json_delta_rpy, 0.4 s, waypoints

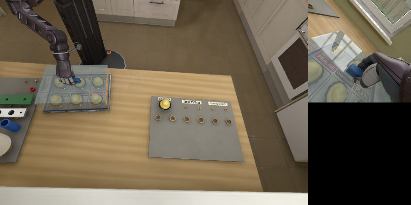R 520 -541 114, 0 1 -100, 67 -74 -1, 15, tips 12 25 104, 18 53 105, 3 53 105, -10 52 102, -23 51 91. Base. Camera 1081 -727 770, -22 43 -87, 82 56 7

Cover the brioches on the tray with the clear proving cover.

{"arm": {"position": {"x": 0.0, "y": 0.4, "z": -4.9}, "rotation": {"roll": -0.1, "pitch": 0.0, "yaw": 0.0}, "grip": 0.01, "thumb": {"thumb_x": -0.5, "thumb_y": 12.1, "thumb_z": -4.0}, "index": {"index_x": -0.5, "index_y": -6.0, "index_z": -2.0}, "middle": {"middle_x": 0.0, "middle_y": -2.4, "middle_z": -1.5}, "ring": {"ring_x": 0.0, "ring_y": -2.0, "ring_z": -1.0}, "little": {"little_x": 2.0, "little_y": -2.0, "little_z": 0.0}}, "base": {"forward": 0.1, "left": -0.1, "turn_left": 0.0}}
